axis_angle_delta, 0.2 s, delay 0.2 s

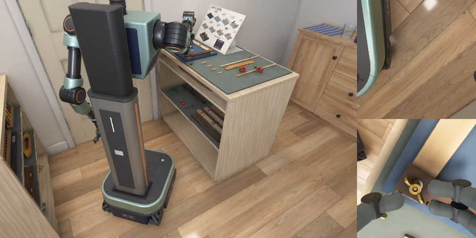R 661 -162 866, 0 0 -100, 98 -18 0, 23, tips 0 -21 130, 12 19 131, -12 20 131. L 80 286 368, 0 6 -100, 3 100 6, 126, tips 0 75 145, 12 -74 147, -12 -74 147. Base. Camera -848 -499 1480, 75 20 -62, 26 -97 0

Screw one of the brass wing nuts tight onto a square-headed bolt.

right position: -0.1 0.1 0.0; rotation: 0.00 0.00 1.00 55.0; gripper: 2.3; thumb: 0.0 0.0 0.0; middle: 0.0 0.0 0.0
left position: 0.0 0.0 0.0; rotation: 0.94 -0.35 -0.01 0.1
base: 0.0 0.0 0.0
